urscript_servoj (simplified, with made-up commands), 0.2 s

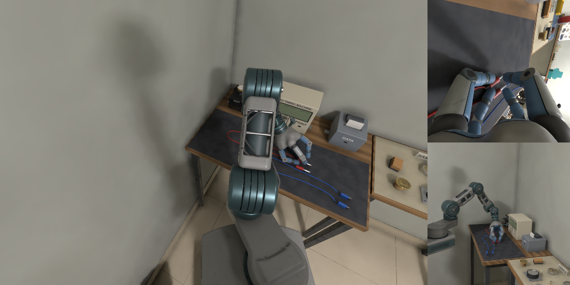R joints -22 32 50 103 59 37 128, 448 -226 827, -46 -62 -64, -84 6 54, 29, tips 0 -23 157, 25 0 157, 0 25 157, -23 0 156. Torso joints 549. Base. Camera 14 161 1513, 61 -2 -79, -3 -100 0
servoj([-0.3787, 0.5506, 0.8751, 1.7949, 1.0280, 0.6430, 2.2422])
rq_move(209)
set_thumb([0.000, -0.023, 0.157])
set_index([0.025, 0.000, 0.157])
set_middle([0.000, 0.025, 0.157])
set_ring([-0.023, 0.000, 0.156])
set_torso([0.549])
set_base([0.000, 0.000, 0.0000])

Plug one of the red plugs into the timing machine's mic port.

servoj([-0.3773, 0.5532, 0.8824, 1.7953, 1.0198, 0.6359, 2.2465])
rq_move(219)
set_thumb([0.000, -0.020, 0.157])
set_index([0.020, 0.000, 0.157])
set_middle([0.000, 0.021, 0.157])
set_ring([-0.020, 0.000, 0.157])
set_base([0.000, 0.000, -0.0001])
